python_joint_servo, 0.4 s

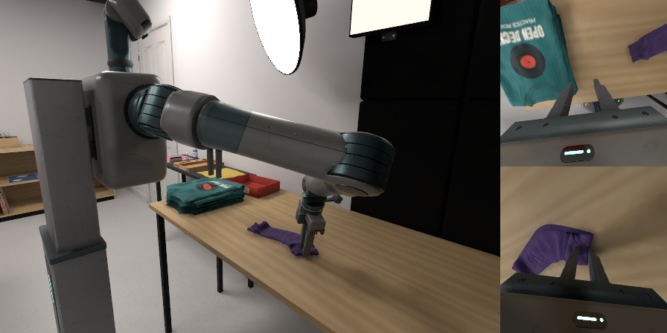R joints 67 66 -97 116 -111 53 -93, 502 -326 25, 15 23 -96, -52 -81 -27, 23. L joints 82 41 -86 128 85 -93 87, 465 160 198, 0 0 -100, 0 -100 0, 51. Torso joints 752. Base. Camera -214 -867 512, 64 74 -22, 76 -65 0
right.servo_j([1.171, 1.160, -1.696, 2.027, -1.936, 0.931, -1.625])
right.gripper.move(0.023)
left.servo_j([1.438, 0.714, -1.497, 2.241, 1.482, -1.621, 1.521])
left.gripper.move(0.051)
torso.move(0.752)
base.move(0.000, 0.000, 0.000)

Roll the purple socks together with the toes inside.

right.servo_j([1.178, 1.141, -1.690, 2.026, -1.936, 0.945, -1.611])
right.gripper.move(0.012)
